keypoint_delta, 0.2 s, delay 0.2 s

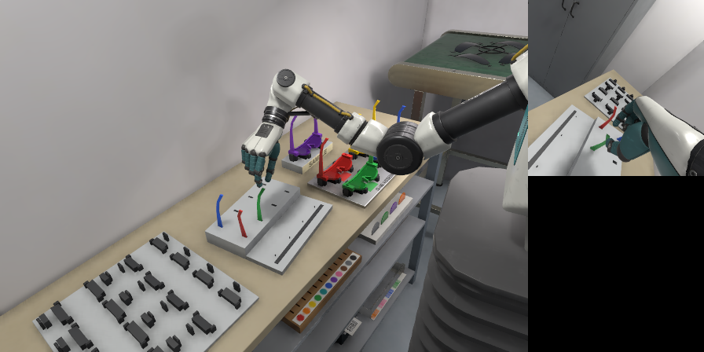R -46 533 761, -13 97 -21, -52 -25 -82, 13, tips 15 27 124, 15 66 125, 6 44 74, -10 40 66, -22 39 60. Base. Camera 697, -5 56 82, 100 9 0

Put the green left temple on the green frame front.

R489541500499499499503501506t500500500i500500500m500500500l500500500 B500500500
